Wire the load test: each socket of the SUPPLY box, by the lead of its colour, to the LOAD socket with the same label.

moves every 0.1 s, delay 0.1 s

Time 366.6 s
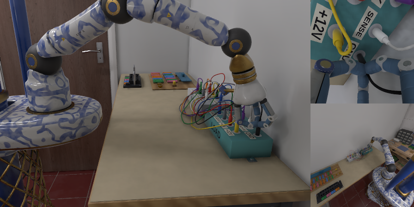C518 R573573416535594503593465508000t500500628i508507628m491507629e476491433

R503512500t500500501i495495498m505495498
R503506500t500492503i501498502m500498501
R503501500t500486504i505500504m496501503
R502496501t500486504i505502504m495502503
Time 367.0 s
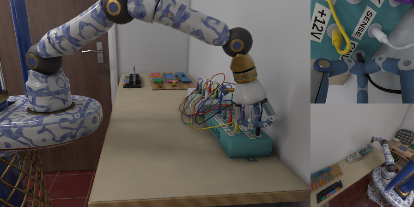C518 R573573416534594503593465508000t500496629i509505628m491506630e476491433

R501494500t500487505i506504505
R501494500t500491503i503502502m498501501
Rt500498501
Rt500502499
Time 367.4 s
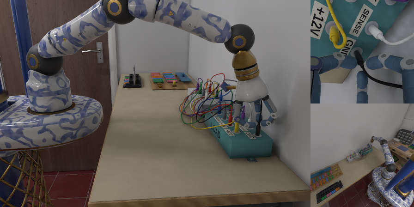C518 R574571416534594503594466508017t500481633i514508633m487508632e476491434

Rt500503499
Ri500501500
R498498500t500498500i503503500m497502501
R492491499t500491500i509506499m492504500
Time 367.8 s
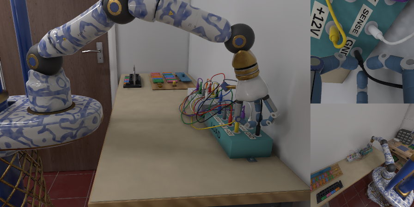C518 R574571416534594503594466508016t500484632i514508633m486508632e476491434

R484481499t500486500i515509499m488507500
R474470498500500501500t500485503i520512503m485508504
R465463497t500486508i524514510m484509511
R460462497500500502500t500485513i523513513m485509513
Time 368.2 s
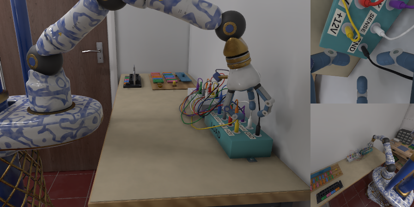C518 R565561415534594503594466508050t500468635i531519635m473515635e470482434

R457463497t500484510i513507509m485509509
R456466497500500503500t500482505i508504504m485509504
R454468497t500485501m488507501
R454469497501500503500
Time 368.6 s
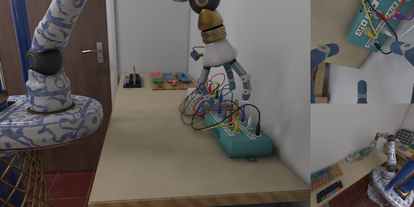C518 R547546413532595502594468508094t500447647i550529646m453527647e454466436

R453469497501500504500
R453470497500500504500
R454474497500500503500t500499500
R462491497500500503500
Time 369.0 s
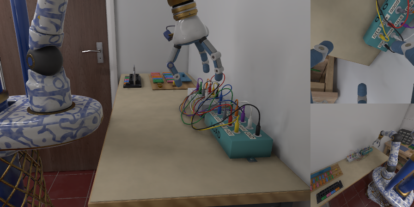C518 R527533412529596502595471508102t500441646i551530646m448530647e438455441

R473510497
R486519498
R495517500
R500510501
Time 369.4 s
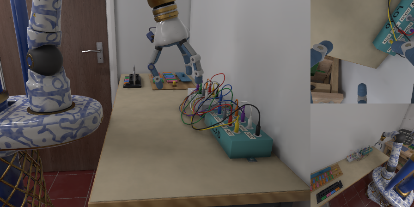C518 R517537411527596502596473508103t500440646i551530646m448530646e430452445

R501504500500500501500
hold
hold
hold
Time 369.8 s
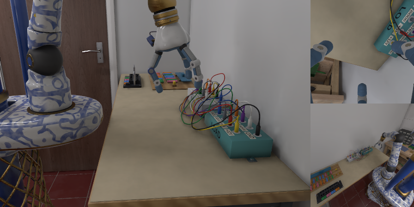C518 R517539411526597502596474508103t500440646i551530646m448530646e431452444

hold
hold
hold
hold
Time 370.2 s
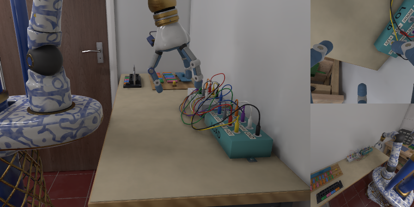C518 R517538411526597502596474508103t500440646i551530646m448530646e431452444

hold
hold
hold
hold
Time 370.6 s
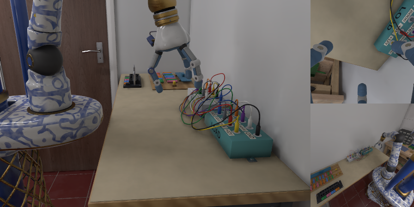C518 R517538411526597502596474508103t500440646i551530646m448530646e431452444

done
